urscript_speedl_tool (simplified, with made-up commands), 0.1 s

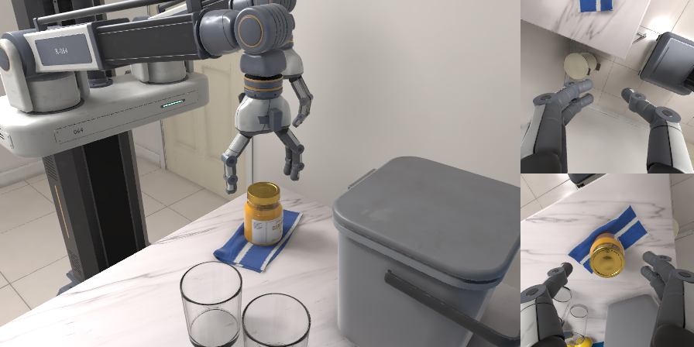R 6 339 625, 0 100 0, 88 0 48, 100, tips 0 -59 145, 12 58 147, -12 57 147. L 57 319 858, 11 99 -10, -90 14 41, 40, tips 0 29 146, 12 -28 146, -12 -27 146. Camera 1373, 0 47 88, 100 -1 0

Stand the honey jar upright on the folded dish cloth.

right: speedl(in_tool([0.107, -0.047, -0.132, 0.00, 0.00, 0.00]), a=5)
right: rq_move(52)
right: set_thumb([0.000, 0.000, 0.000])
right: set_index([0.000, 0.000, 0.000])
right: set_middle([0.000, 0.000, 0.000])
left: speedl(in_tool([0.000, 0.000, 0.000, 0.00, 0.00, 0.00]), a=5)
left: rq_move(174)
left: set_thumb([0.000, 0.000, 0.000])
left: set_index([0.000, 0.000, 0.000])
left: set_middle([0.000, 0.000, 0.000])
